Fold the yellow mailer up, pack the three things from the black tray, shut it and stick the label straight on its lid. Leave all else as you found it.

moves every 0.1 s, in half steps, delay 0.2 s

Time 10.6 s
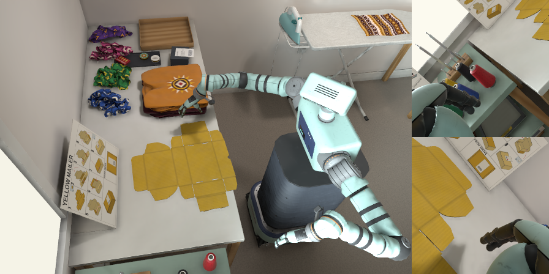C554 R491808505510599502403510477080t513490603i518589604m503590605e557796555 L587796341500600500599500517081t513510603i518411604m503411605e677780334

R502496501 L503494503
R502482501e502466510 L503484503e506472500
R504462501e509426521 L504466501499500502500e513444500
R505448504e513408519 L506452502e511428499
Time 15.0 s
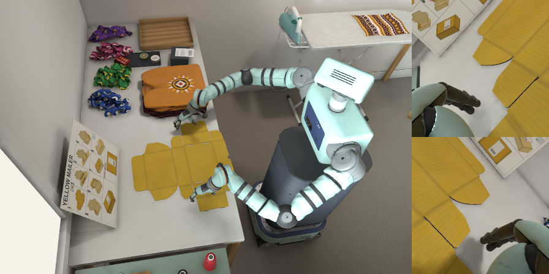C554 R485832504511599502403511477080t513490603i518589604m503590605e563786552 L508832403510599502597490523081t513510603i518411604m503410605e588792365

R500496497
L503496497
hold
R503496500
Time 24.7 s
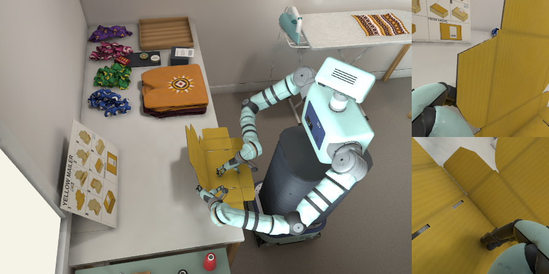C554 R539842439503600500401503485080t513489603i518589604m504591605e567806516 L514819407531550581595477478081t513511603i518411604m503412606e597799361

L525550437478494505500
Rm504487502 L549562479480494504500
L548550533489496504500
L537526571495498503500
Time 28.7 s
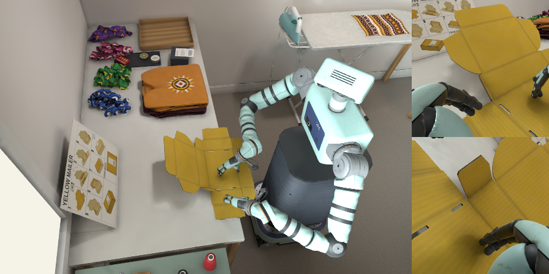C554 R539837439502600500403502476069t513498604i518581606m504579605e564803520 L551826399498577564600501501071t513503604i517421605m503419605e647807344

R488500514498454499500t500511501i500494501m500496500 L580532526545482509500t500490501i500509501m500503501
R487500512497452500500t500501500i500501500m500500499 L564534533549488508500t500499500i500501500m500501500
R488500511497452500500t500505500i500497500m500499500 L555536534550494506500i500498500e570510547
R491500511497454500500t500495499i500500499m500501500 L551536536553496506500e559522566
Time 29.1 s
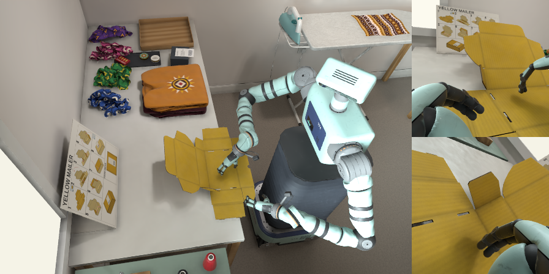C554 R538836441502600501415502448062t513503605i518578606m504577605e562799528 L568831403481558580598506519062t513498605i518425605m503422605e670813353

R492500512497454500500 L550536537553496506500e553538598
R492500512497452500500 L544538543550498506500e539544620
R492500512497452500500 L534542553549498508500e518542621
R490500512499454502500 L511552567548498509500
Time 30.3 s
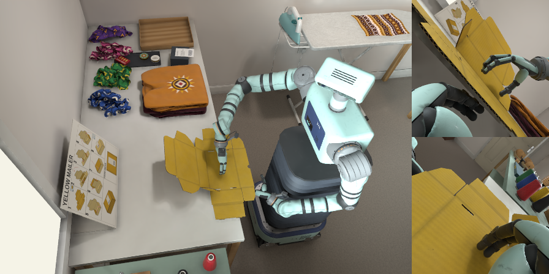C554 R531839447501600497507497400063t513501604i518577605m504577605e558789536 L572851438473482595596497527063t513499604i518423605m503423605e673831402

R502524501 L502492501
R502518501502500501500 L507472504496492499500e522492495
L510450506491484495500e543484487
L502440510488478495500e543482487
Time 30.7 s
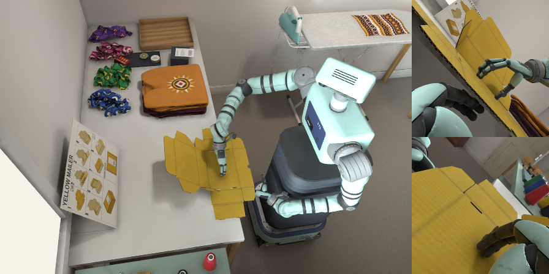C554 R531842447501600498509498400064t513500604i518577605m504577605e558790535 L573849438473483595596498527063t513499604i518423605m503423605e676830402

R502516504t499502501 L491440511484472497500e528488479
Rt499502501 L481448510479474497500e503494453
L474456509473480498500e463500402
Rt499502501 L468464507470482501500e417496363
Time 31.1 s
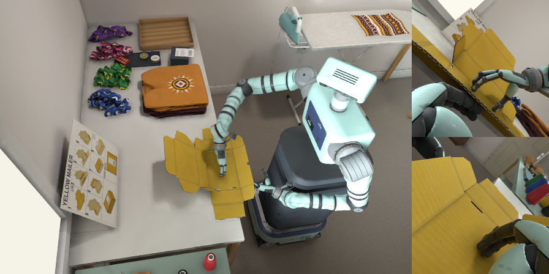C554 R531842447500600499509499400064t513500604i518577605m504577605e558790534 L573840439458493590591497542063t513499604i514423605m503423605e682828398

Rm500501501 L467474501469482500500i504497500e403492383
Rt500503500 L464478498467482501500i504496500e416496436
L462488502467488498500i504495500e428500467
Rt500503500i500498500m500500501 L459492499467500495500m501497500e420492458
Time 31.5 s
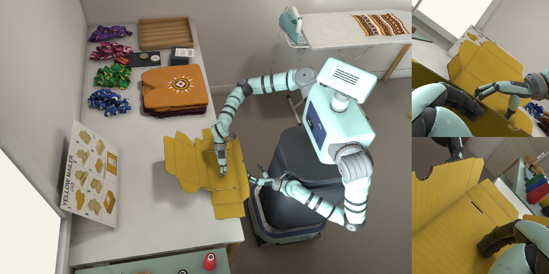C554 R531842447500600499509499400064t513500605i518577605m503577605e558790534 L566833440445512583583506555061t513499604i517426606m503424605e668827374

Rt500507501i500495501m500498501 L457496495467512493500m502495500
L454504489469518490500i499500500
Rt500504500i500499500 L455508488472516489500i498501500m501494501e400452441
Rm500499500 L470506492481510494500i498501500m501493501
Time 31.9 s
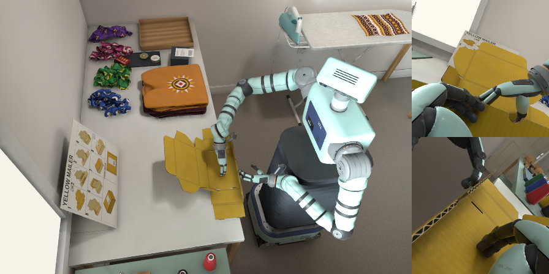C554 R531842447500600499509499400063t512501604i518575605m503577605e558790535 L559832439444533576583517553062t513499604i520421606m503426605e651824364

L489500498494502498500
L512496505511494502500m500492500
Rt500504501i500501500 L529492506525490508500m499492500
L537494497530490508500
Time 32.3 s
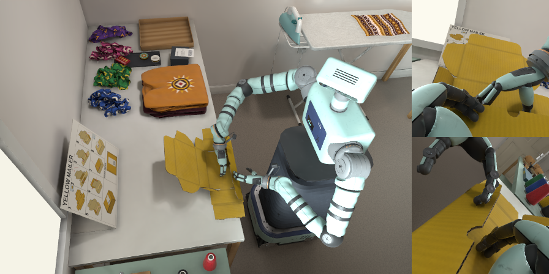C554 R531842447500600499509499400063t513500604i518574605m503577605e558790535 L554834437452546574587519545063t513499604i518422606m505425606e638818356

Rt500503500i500502500 L539500488534494506500m498496500
Rt500502500 L539504479536500504500m498497499
Rm500500501 L539510467533506502500m498499499
L539516454521506500500m499500499
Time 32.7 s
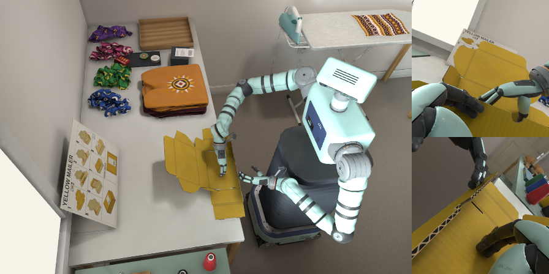C554 R531842447500600499509499400063t513500604i518575605m503577605e558790534 L561832437445527579583514553065t513499604i518422606m504419606e655823363

L537520445504506498500m500501500
Rt500501501 L528520443487506497500m501503500
L518518445473504495500m501503500
L514516446467502495500e488446424
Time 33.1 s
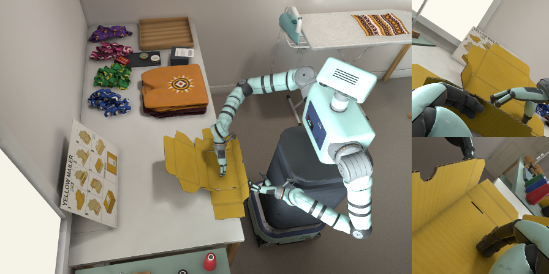C554 R531842447500600499509499400064t513500604i518576605m503577605e558790535 L570835428449515584586507551066t513499604i518422606m503419605e674821366

L509510450469502497500m500502500e487448436
Rt500502500 L487496463480500499500e466460447
Rt500504500i500499500 L463480479493500499500e447472457
Rt500505500m500500501 L451474490e438482468
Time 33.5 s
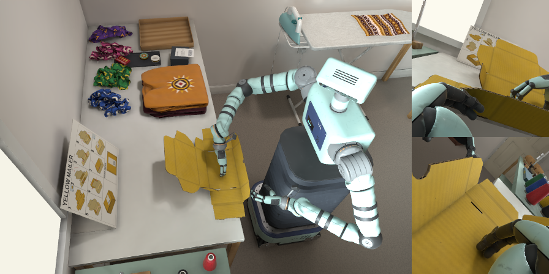C554 R531842446500600499509499400064t513500605i518576605m503576605e558790535 L574839416452535580587514546064t513499604i518422606m503422605e673810351

Rt500504500 L448476500e436490477
L448478511e434496485
Rt500503500i500501500 L452482522e434502494
Rt500502501 L459486536i500498499e439510503
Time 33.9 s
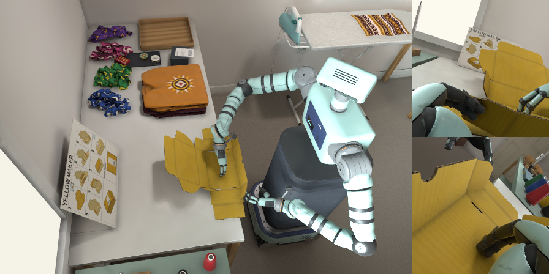C554 R531842447500600498509498400063t513500604i518575605m503577605e558790535 L563835413452537579588515546063t513499604i518424606m503423605e657805343

L467490545e444516513
L481492553e456520518
Rm500501500 L497496556e471524522
L513500556e488530526
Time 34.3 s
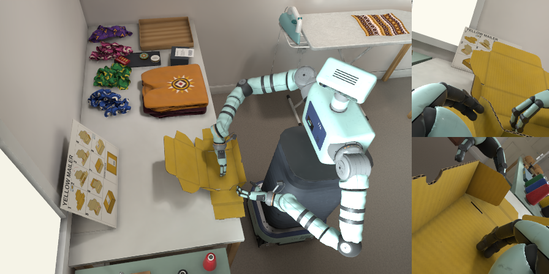C554 R531842446500600498509498400064t513500604i518576605m503576605e558790535 L555832420451537579587515546064t513499604i517423605m503423605e645809345

Rt500503500 L520502551e498528527
L514502530e501518517
Rt500503500i500499500 L505500507
Ri500499500 L497496476
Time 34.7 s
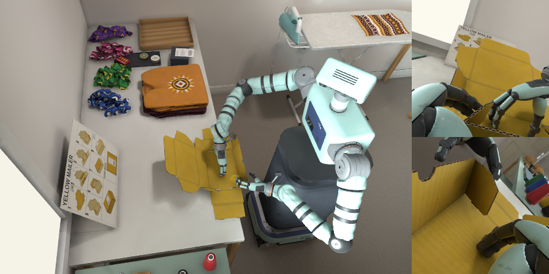C554 R531842447500600499509499400064t513500604i518576605m503577605e558790535 L557833430451537579587515546064t513499604i518422605m503423605e643813350

L490494450i500501501
Rt500502501 L490494438
L490494441
Ri500501500 L493496465
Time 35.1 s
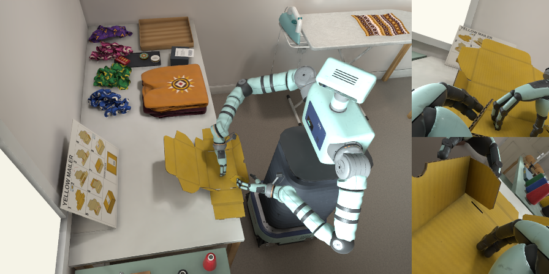C554 R531842447500600499509499400064t513500604i518576605m503577605e558790535 L557832426452538579587516546064t513499604i518422605m503423605e645811347

Rt500502500 L496498489
Ri500501500
hold
hold
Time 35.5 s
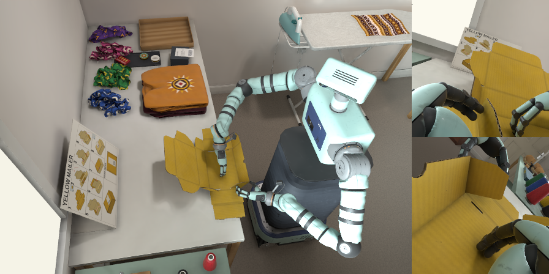C554 R531842447500600499509499400064t513500604i518576605m503577605e558790535 L555832417452538579588515546064t513499604i518423606m503423605e647806343

hold
L518492460488514490500
L536488421479526482500
L542494402480524483500
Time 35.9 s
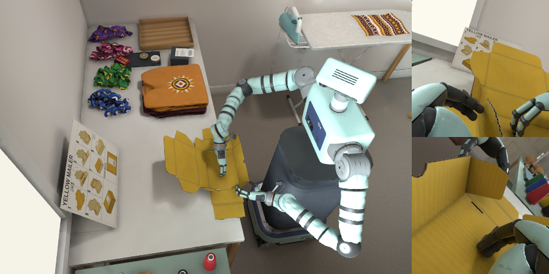C554 R531842447500600499509499400064t513500604i518577605m503577605e558790535 L556832417453539580588515545063t513499604i518423606m503423605e647806343

L541504400488518490500
L533522407504504501500
L527548413516488511500e646626588
L525580440524474515500e627662643
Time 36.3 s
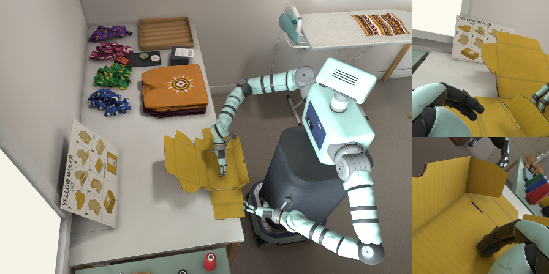C554 R531842447500600499509499400064t513500604i518577605m503577604e558790535 L565832396470551580595511529063t513499604i518423606m503423605e654783331

L513592485528470516500
L481564526518472513500
L453518546503480508500
L460468537495500503500
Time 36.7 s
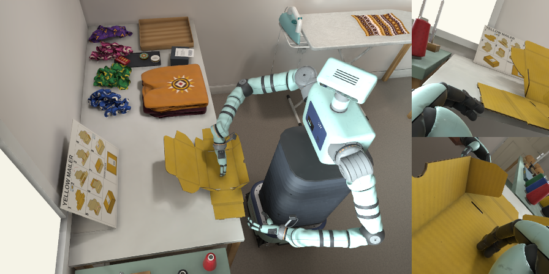C554 R531842447500600499509499400064t513500604i518577605m503577604e558790535 L568848387451533581587513547063t513499604i518423606m503423605e678813358

L482432521486518501500
L483426514473532501500
L473436516463542500500i500500499
L468448512459546505500
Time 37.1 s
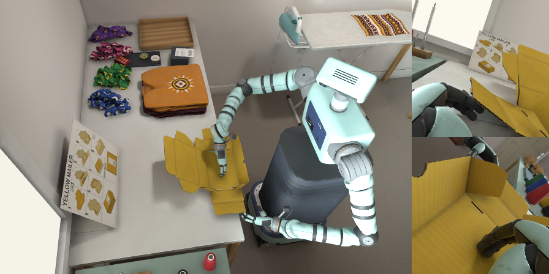C554 R531842447500600499509499400064t513500604i518577605m503577604e558790534 L561840393454537581589519542063t513499604i517423606m503423605e672814356

L467456508461548509500i501499499
L467460508464550511500i501498500e418452469
L465464510466550515500e424468485
L465468510467550520500e427484496
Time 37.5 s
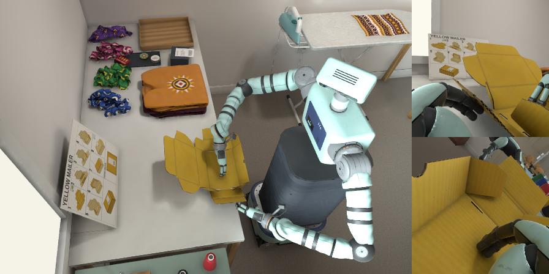C554 R531842447500600499509499400064t513500604i518577605m503577604e558790535 L555830395479559578595530502063t513499604i517424605m503423605e653795336

L467472511469550521500i501498500
L467474517469550524500
L467476520472548526500i501498500
L468478522475548529500
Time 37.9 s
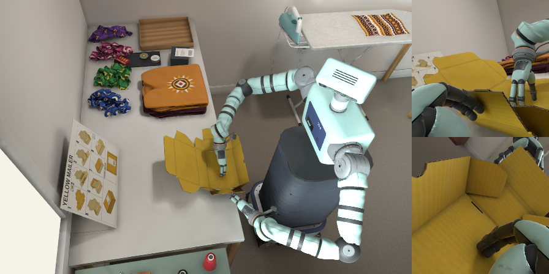C554 R531842447500600499509499400064t513500604i518577605m503577604e558790535 L548825397497575566583539459063t513499604i518423605m503423605e637791334

L469480524478548531500
L471482525481548534500i500498500
L471486528484548534500
L472488529484548534500
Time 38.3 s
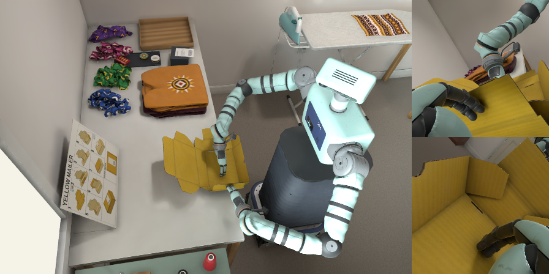C554 R531842447500600499509499400064t513500604i518577605m503577604e558790535 L541821401500587550546544423063t513499604i518423605m503423605e619792340

L477488533487544531500i500498500
L489488546487526518500m500499500
L502492559485508505500i499500500
L502510562482500500500i499500500
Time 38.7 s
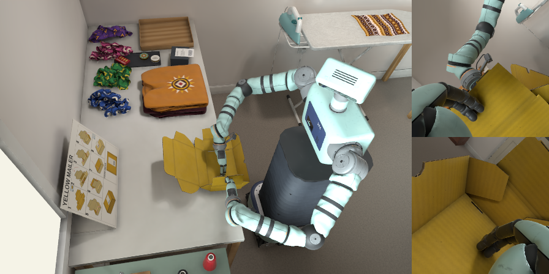C554 R531842447500600499509499400064t513500604i518577605m503577604e558790535 L536819408495591541512542410063t513499604i518422606m503423605e607792347

L496524557481500497500e469492521
L497518534487500497500
L499504507496500499500
L505490467511500502500
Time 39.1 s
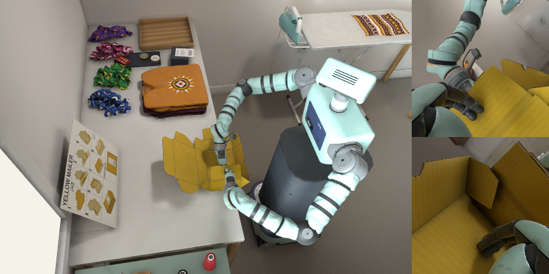C554 R531842447500600499509499400064t513500604i518577605m503577604e558790535 L536822419496595530512530405064t513499604i517422606m503423605e601791350

L507478430521500503500i501501499
L506474413517498502500
L505472412506498500500i501500500
L502466418496500499500
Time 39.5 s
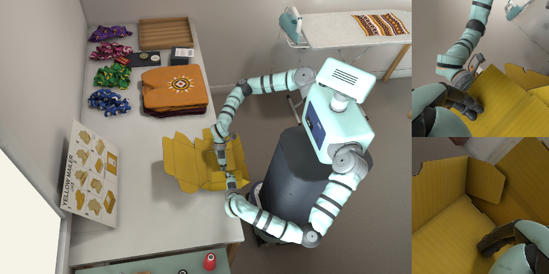C554 R531842447500600499509499400064t513500604i518577605m503577604e558790535 L537819407495592540511540409063t513499604i518423605m503423605e608791345

L500456429489500498500
L500434457481500497500
L499422486479500497500i499500500
L498446499486500498500
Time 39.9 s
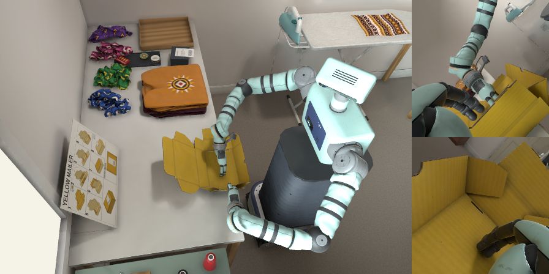C554 R531842447500600499509499400064t513500604i518577605m503577604e558790535 L538811392495594535512535407063t513499604i518423605m503423605e610785341

hold
L499496502498500499500
hold
hold
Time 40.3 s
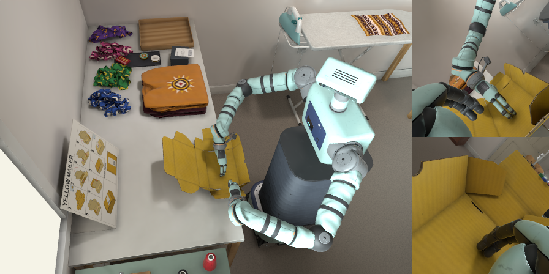C554 R531842447500600499509499400064t513500604i518577605m503577604e558790535 L537802391496596526512526404063t513499604i517423605m503423605e608776339

R501466511497508500500 L497496550496500499500
R502418520496518499500t500501501 L494492600490498499500
R507396532492528493500t500499500i500501500m500501500 L492488620487496500500
R518408544488534487500i500502500m500502500 L495490620487496500500
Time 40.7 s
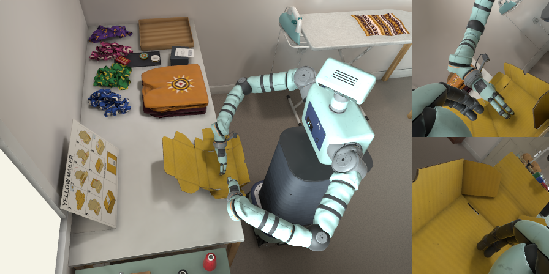C554 R530834448500600498502498400063t513501604i518577605m503577605e557786539 L536802401497597523513523404063t513499604i517423605m503423605e604776342

R526442556481538479500t500499500 L498504616487496500500
R531476566474542472500 L496524610487498500500
R532490570471544470500 L493550597490500499500
R532494570472542468500 L494572581490500499500
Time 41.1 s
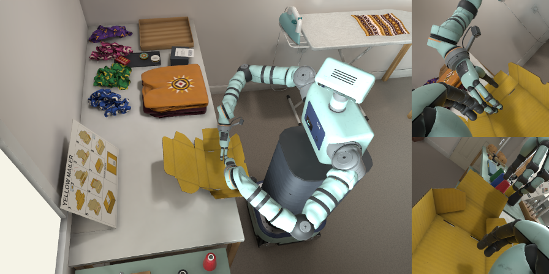C554 R534821458510599486477489403066t513500604i518579605m503579605e560780551 L534803423498599514516514402063t513499604i517423605m503423605e595775349

R534496568472542468500 L496592560490498499500
R536496568471542470500 L497604540492498501500
R536496568471542470500 L501608527493500502500
R538498567472544471500 L502604520494500500500
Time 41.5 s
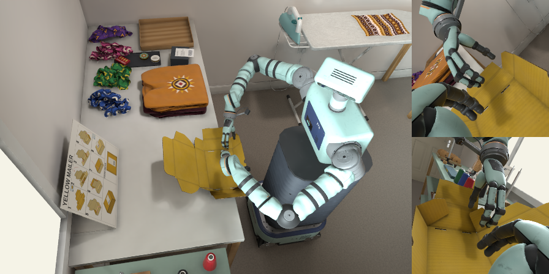C554 R541820472523589460444479420067t513500605i518579605m503579605e575781571 L532820439500600506516506401063t513499604i517423605m503423605e586782361

R540506558471546472500 L501576508
R546514547470546477500e591508541 L503546500499500502500
R556520530469546484500e622572523 L504530498
R564526518468548488500e666630494 L503524500
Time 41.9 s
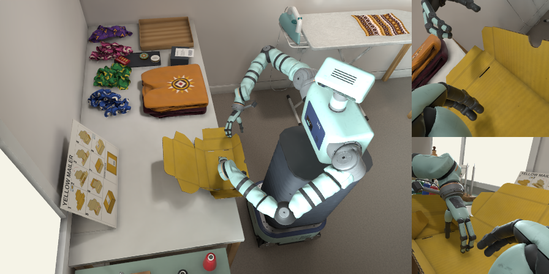C554 R549820485522573435417479448067t513500605i518579605m503579605e593777586 L532839442500600503516503401063t513499604i517423605m503423605e587792368

R562530516468550491500e695642459 L501516498
R559534517470552492500e706620426
R558536515470554492500 Lt500497500
R550540509472550492500 Lt501497501
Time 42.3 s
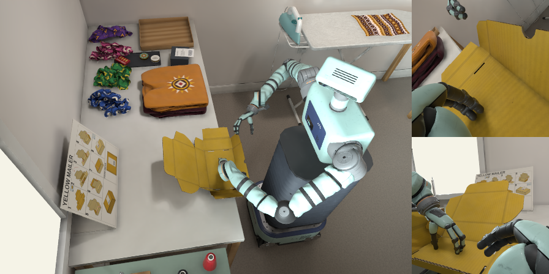C554 R561825490501553415403479486067t513500605i518579605m503579605e627798586 L532842443499600501516502401065t512501604i517423605m503423605e587794370

R519560490481536494500 Lt501496501
R484572473487522497500 L501514496
R460536479 Lm500501501
R451492495
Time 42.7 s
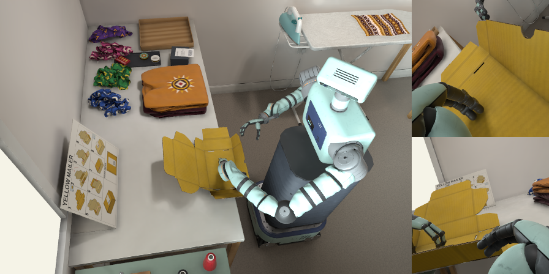C554 R567836490475538411403484520067t513500605i518579605m503579605e661813566 L532842442499600501516501401065t512500604i517423605m503422605e587794370

R449474498 Lt501496501m500501501
R450472491
R452476480
R455480469i501502500
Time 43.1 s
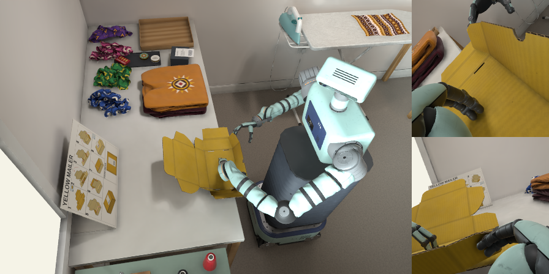C554 R556835488474537411404485522066t513500605i517577605m503579605e652822558 L532842442499600501516502401065t513500605i517423605m504423605e587794370

R464484459i501503500 Lt501495500
R475488449 Lt500496500i500502500m500501500
R493492444i500502500 Lt500492501i500505501m500503500
R508496444 Lt500490501i500506501m500504500
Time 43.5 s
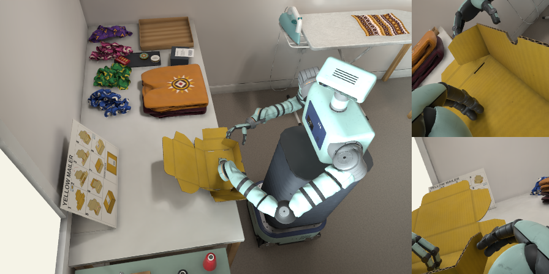C554 R548833481474537411404485522067t513500605i518579606m503579605e647827551 L532842442499600501516502401065t513500604i517423605m504422605e587794370

R523500449 Lt500492501i500503500m500503500
R531502455 Lt500494501i500501500
R521502473
R507500495i500499500 Lt500496500i500499500m499500500
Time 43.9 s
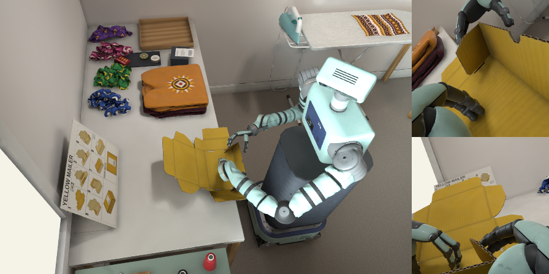C554 R551832469473537411404485522067t513500605i518581605m503579605e649831538 L532842442499600501516501401062t513499605i517426606m504424605e587794370

R491496526i500499500 Lt500497500
R478494550i500499500 Lm500499500
R475494560 Li500499500
R474492562501498498500 Lt500498500
